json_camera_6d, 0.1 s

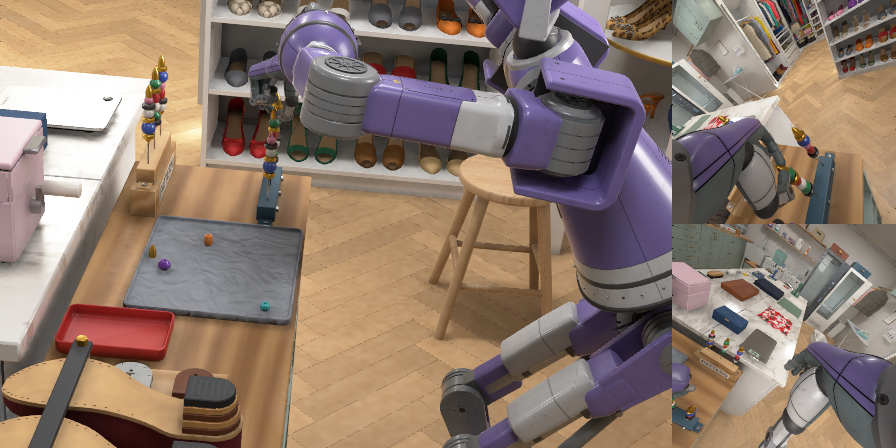R -79 -500 1960, -9 88 46, -99 -11 2, 96, tips 15 -12 123, 21 106 124, 4 106 125, -13 107 122. L -107 -180 1915, -11 87 48, 67 42 -61, 1, tips 18 -35 106, 19 -57 107, 7 -45 63, -10 -43 55. Base. Camera 879, 9 -89 -46
{"right": {"position": [-0.079, -0.500, 1.960], "rotation": [-0.068, 0.453, -0.889, -0.994, -0.109, 0.020], "gripper": 0.096, "thumb": [0.015, -0.012, 0.123], "index": [0.021, 0.106, 0.124], "middle": [0.004, 0.106, 0.125], "ring": [-0.013, 0.107, 0.122]}, "left": {"position": [-0.107, -0.180, 1.915], "rotation": [0.732, -0.259, 0.631, 0.673, 0.418, -0.610], "gripper": 0.001, "thumb": [0.018, -0.035, 0.106], "index": [0.019, -0.057, 0.107], "middle": [0.007, -0.045, 0.063], "ring": [-0.010, -0.043, 0.055]}, "base": [0.000, 0.000, 0.000]}

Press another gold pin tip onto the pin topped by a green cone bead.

{"right": {"position": [-0.080, -0.501, 1.960], "rotation": [-0.068, 0.452, -0.889, -0.994, -0.109, 0.020], "gripper": 0.096, "thumb": [0.015, -0.012, 0.123], "index": [0.021, 0.106, 0.124], "middle": [0.004, 0.106, 0.125], "ring": [-0.013, 0.107, 0.122]}, "left": {"position": [-0.106, -0.181, 1.914], "rotation": [0.731, -0.258, 0.631, 0.674, 0.412, -0.613], "gripper": 0.000, "thumb": [0.021, -0.061, 0.087], "index": [0.025, -0.033, 0.090], "middle": [0.007, -0.045, 0.063], "ring": [-0.010, -0.042, 0.056]}, "base": [0.000, 0.000, 0.000]}
